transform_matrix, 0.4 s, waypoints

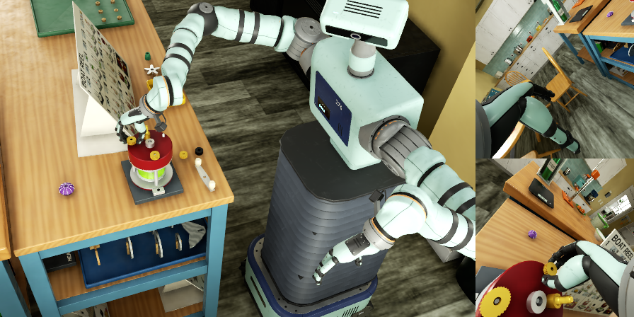R 626 -143 155, -1 0 -100, 86 -52 -1, 22, tips 15 25 104, 21 60 105, 4 60 105. L 355 447 249, 0 0 -100, -100 0 0, 81, tips 13 10 103, 18 -89 104, 3 -90 105. Base. Camera 841 877 1188, -32 -61 -73, -92 39 8
right matrix: 0.517 0.856 -0.011 0.626 0.856 -0.517 0.004 -0.143 -0.002 -0.012 -1.000 0.155; gripper: 0.022; thumb: 0.015 0.025 0.104; index: 0.021 0.060 0.105; middle: 0.004 0.060 0.105
left matrix: 0.000 -1.000 -0.001 0.355 -1.000 0.000 -0.001 0.447 0.001 0.001 -1.000 0.249; gripper: 0.081; thumb: 0.013 0.010 0.103; index: 0.018 -0.089 0.104; middle: 0.003 -0.090 0.105
base: 0.000 0.000 0.000

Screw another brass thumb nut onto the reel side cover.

right matrix: -0.413 0.911 -0.008 0.627 0.911 0.413 -0.003 -0.143 0.000 -0.008 -1.000 0.155; gripper: 0.021; thumb: 0.014 0.025 0.104; index: 0.021 0.059 0.105; middle: 0.004 0.059 0.105
left matrix: 0.001 -1.000 -0.002 0.356 -1.000 -0.001 -0.001 0.448 0.001 0.002 -1.000 0.249
